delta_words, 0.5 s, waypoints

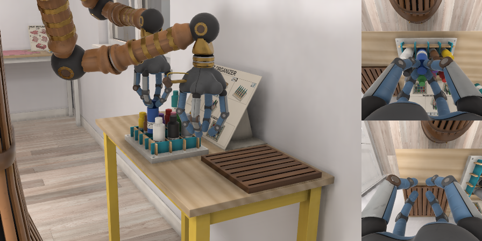R 61 353 1153, -1 100 0, 34 0 94, 37, tips 0 -28 179, 28 0 179, 0 28 179, -28 0 179. L -100 348 1462, 0 100 0, -94 0 34, 20, tips 0 20 178, 19 0 179, 0 -20 178, -21 0 178. Base. Camera 1351, 0 27 96, 100 0 0

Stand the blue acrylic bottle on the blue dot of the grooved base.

R right 0 open 1t500499500i500500500m500500500r500500500 L left 1 down 38 near 2 tipnear 1 close 14t500488493i481499489m501518490r518499490 B500500500
